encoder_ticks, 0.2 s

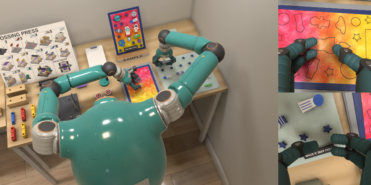R joints 77 78 -81 96 91 -69 -38, 468 -368 43, 0 0 -100, 30 96 0, 19, tips 0 -18 130, 12 17 130, -12 17 131. L joints 77 18 -72 88 -110 53 -96, 395 -195 36, 1 -58 -81, -100 -1 -1, 26, tips 0 22 145, 12 -21 146, -12 -21 146. Torso joints 472. Base. Camera -483 -23 1381, 52 -10 -85, -26 -96 -4
2920,2933,1126,3141,3083,1264,1621,19,0,-18,130,12,17,130,-12,17,131,2923,2252,1223,3054,799,2647,951,26,0,22,145,12,-21,146,-12,-21,146,472,0,0,2048

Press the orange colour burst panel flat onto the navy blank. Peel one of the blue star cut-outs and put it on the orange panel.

2915,2923,1097,3152,3066,1298,1642,19,0,-18,130,12,16,130,-12,17,131,2930,2231,1218,3062,776,2653,987,26,0,22,145,12,-21,146,-12,-21,146,472,0,0,2048
